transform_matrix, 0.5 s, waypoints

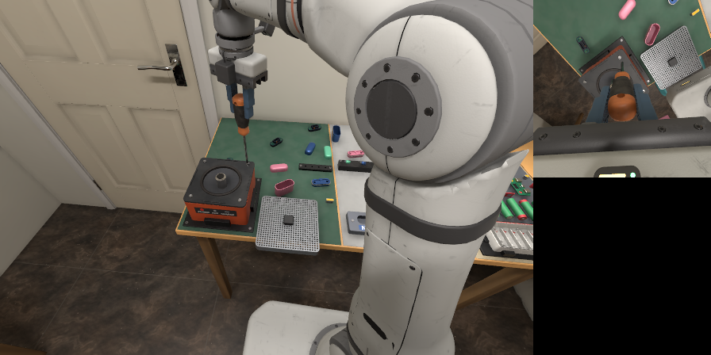R 462 282 283, 0 0 -100, -47 -88 1, 31. Base. Head 8 48. Camera 2 161 579, 66 9 -74, 14 -99 0
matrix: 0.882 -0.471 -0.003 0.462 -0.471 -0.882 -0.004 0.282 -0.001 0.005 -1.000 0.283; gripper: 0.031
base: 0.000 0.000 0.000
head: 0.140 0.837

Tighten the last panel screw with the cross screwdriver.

matrix: 0.944 0.331 -0.002 0.466 0.331 -0.944 -0.001 0.280 -0.002 0.000 -1.000 0.280; gripper: 0.022
